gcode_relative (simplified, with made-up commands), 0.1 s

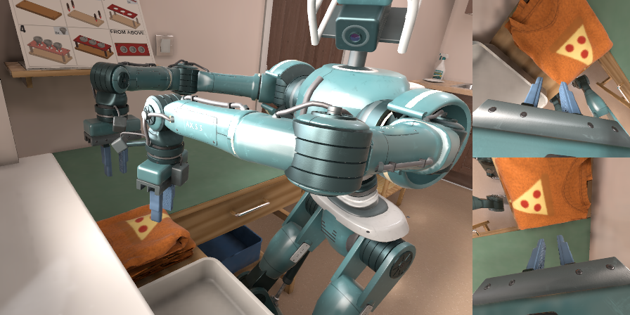R 553 -151 190, 3 1 -100, 95 31 3, 24. L 480 10 162, 4 -8 -100, -68 -74 3, 34. Base. Camera 585 549 516, -40 -83 -39, -91 41 7

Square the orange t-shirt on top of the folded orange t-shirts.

T2 G91 G1 X-1.9 Y-0.1 Z-2.9 A-1.0 B-0.1 C3.9 S33.9
